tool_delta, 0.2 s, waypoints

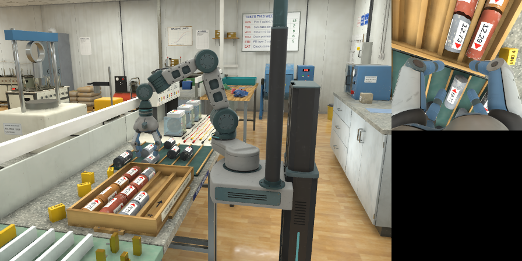R -218 426 1369, 0 100 -1, -77 0 64, 79, tips 0 -49 157, 49 0 158, 0 49 157, -48 0 157. Base. Camera 537, 0 24 97, 100 1 0

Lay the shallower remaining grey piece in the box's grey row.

R462532500499500523499t500501500i500500500m500500500r500500500 B500500500
